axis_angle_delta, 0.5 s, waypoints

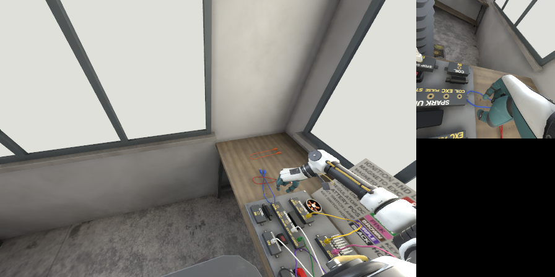R 350 -490 104, -8 4 -100, 52 85 -1, 13, tips 15 27 125, 15 67 126, 7 44 74, -10 40 66, -21 39 60. Base. Camera 84 -41 738, 75 -19 -63, -25 -97 -1

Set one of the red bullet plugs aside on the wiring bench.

position: 8.0 -4.8 -1.0; rotation: -0.46 -0.45 -0.77 36.6; gripper: 1.3; thumb: 0.0 0.0 0.0; index: 0.0 0.0 0.0; middle: 0.0 0.0 0.0; ring: 0.0 0.0 0.0; little: 0.0 0.0 0.0
base: 0.0 0.0 0.0
